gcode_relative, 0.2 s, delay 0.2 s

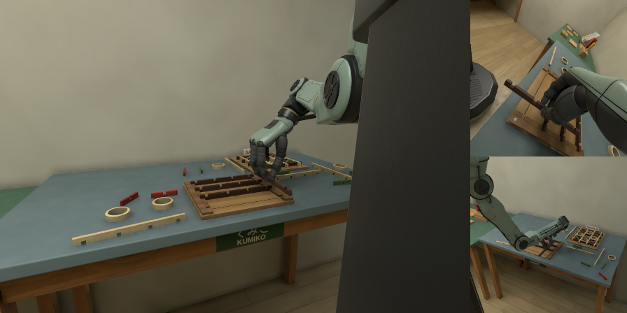R 498 177 78, 0 0 -100, -54 84 0, 5, tips 20 43 149, 31 67 150, 8 66 150, -13 50 71. Base. Camera -165 153 278, 96 18 -22, 18 -98 0

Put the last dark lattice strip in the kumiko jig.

G91 G1 X-2.8 Y2.4 Z-0.5 A0.0 B0.1 C-4.7 S0.0
